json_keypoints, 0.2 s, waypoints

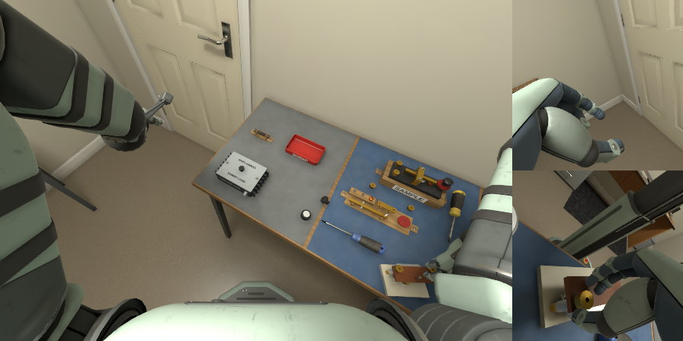R 219 -478 88, 2 3 -100, -64 77 1, 28, tips 12 19 104, 20 59 105, 5 60 105, -8 33 55. L 542 263 328, 53 -19 -83, -56 -81 -17, 18, tips 13 -18 105, 13 -61 106, 6 -37 62, -9 -34 55. Base. Head 0 58. Camera 125 0 746, 53 0 -85, 0 -100 0
{"right": {"points": [216.5, -480.8, 208.3, 234.3, -496.3, 88.2, 203.7, -459.2, 88.5], "thumb": [12.3, 18.9, 104.3], "index": [20.4, 59.3, 105.0], "middle": [5.0, 59.9, 104.8], "ring": [-8.1, 33.5, 55.1]}, "left": {"points": [478.8, 285.7, 427.9, 531.2, 247.9, 325.0, 552.5, 278.5, 331.6], "thumb": [12.8, -18.3, 104.5], "index": [12.6, -60.6, 105.5], "middle": [5.5, -36.9, 61.9], "ring": [-8.5, -33.9, 55.3]}, "base": [0.0, 0.0, 0.000], "head": [0.001, 1.013]}

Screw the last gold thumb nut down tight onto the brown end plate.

{"right": {"points": [214.6, -482.2, 207.9, 232.6, -497.9, 87.9, 202.3, -460.8, 88.0], "thumb": [12.3, 19.0, 104.3], "index": [20.3, 59.3, 105.0], "middle": [5.0, 59.7, 104.8], "ring": [-8.1, 33.4, 55.2]}, "left": {"points": [476.7, 283.7, 429.3, 529.3, 246.0, 326.5, 550.7, 276.6, 333.2], "thumb": [12.6, -18.5, 104.7], "index": [12.3, -61.1, 105.4], "middle": [5.5, -37.0, 62.1], "ring": [-8.5, -33.9, 55.4]}, "head": [-0.002, 1.011]}
